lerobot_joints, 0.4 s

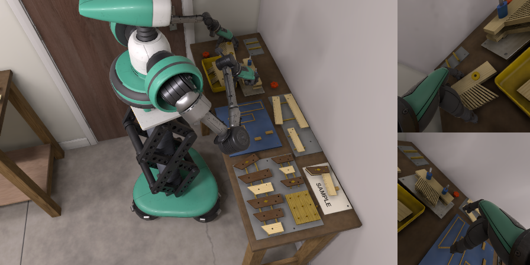R joints 32 36 -52 131 14 -98 64, 392 -79 996, 2 1 -100, 100 -6 2, 95, tips 15 -8 124, 24 101 126, 6 102 125, -10 40 66, -21 39 59. L joints 28 52 -37 81 65 -45 -13, 536 326 864, 0 -1 -100, -92 40 -1, 96, tips 15 12 123, 24 -106 124, 6 -106 125, -10 -41 66, -22 -39 59. Torso joints 363. Base. Camera -215 -915 2033, 23 54 -81, 89 -45 -4
{"right_j1.pos": 31.6, "right_j2.pos": 36.2, "right_j3.pos": -52.5, "right_j4.pos": 131.3, "right_j5.pos": 13.6, "right_j6.pos": -97.9, "right_j7.pos": 64.2, "right_grip.pos": 99, "right_thumb_x.pos": 15.5, "right_thumb_y.pos": -8.5, "right_thumb_z.pos": 123.7, "right_index_x.pos": 23.8, "right_index_y.pos": 101.5, "right_index_z.pos": 125.7, "right_middle_x.pos": 5.9, "right_middle_y.pos": 101.5, "right_middle_z.pos": 125.3, "right_ring_x.pos": -9.8, "right_ring_y.pos": 40.2, "right_ring_z.pos": 65.8, "right_little_x.pos": -21.1, "right_little_y.pos": 38.6, "right_little_z.pos": 59.3, "left_j1.pos": 28.2, "left_j2.pos": 51.5, "left_j3.pos": -37.0, "left_j4.pos": 80.8, "left_j5.pos": 65.3, "left_j6.pos": -44.6, "left_j7.pos": -12.9, "left_grip.pos": 100, "left_thumb_x.pos": 15.1, "left_thumb_y.pos": 12.1, "left_thumb_z.pos": 122.8, "left_index_x.pos": 23.6, "left_index_y.pos": -105.9, "left_index_z.pos": 124.0, "left_middle_x.pos": 6.4, "left_middle_y.pos": -106.4, "left_middle_z.pos": 125.1, "left_ring_x.pos": -10.3, "left_ring_y.pos": -40.7, "left_ring_z.pos": 66.1, "left_little_x.pos": -21.7, "left_little_y.pos": -39.1, "left_little_z.pos": 59.4, "t1.pos": 363.3, "forward.pos": 0.0, "left.pos": 0.0, "turn_left.pos": 0.0}

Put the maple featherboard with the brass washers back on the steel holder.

{"right_j1.pos": 31.6, "right_j2.pos": 36.2, "right_j3.pos": -52.5, "right_j4.pos": 131.3, "right_j5.pos": 13.6, "right_j6.pos": -97.9, "right_j7.pos": 64.3, "right_grip.pos": 99, "right_thumb_x.pos": 15.5, "right_thumb_y.pos": -9.3, "right_thumb_z.pos": 123.7, "right_index_x.pos": 23.7, "right_index_y.pos": 101.3, "right_index_z.pos": 125.9, "right_middle_x.pos": 5.9, "right_middle_y.pos": 101.0, "right_middle_z.pos": 125.2, "right_ring_x.pos": -9.8, "right_ring_y.pos": 40.8, "right_ring_z.pos": 65.7, "right_little_x.pos": -20.8, "right_little_y.pos": 38.6, "right_little_z.pos": 59.3, "left_j1.pos": 28.3, "left_j2.pos": 51.5, "left_j3.pos": -37.0, "left_j4.pos": 80.7, "left_j5.pos": 65.3, "left_j6.pos": -44.6, "left_j7.pos": -12.9, "left_grip.pos": 87, "left_thumb_x.pos": 15.2, "left_thumb_y.pos": -0.7, "left_thumb_z.pos": 124.0, "left_index_x.pos": 23.5, "left_index_y.pos": -95.0, "left_index_z.pos": 125.2, "left_middle_x.pos": 6.4, "left_middle_y.pos": -99.7, "left_middle_z.pos": 125.0, "left_ring_x.pos": -10.3, "left_ring_y.pos": -40.7, "left_ring_z.pos": 65.8, "left_little_x.pos": -21.4, "left_little_y.pos": -39.1, "left_little_z.pos": 59.0, "t1.pos": 363.2, "forward.pos": 0.0, "left.pos": 0.0, "turn_left.pos": 0.0}
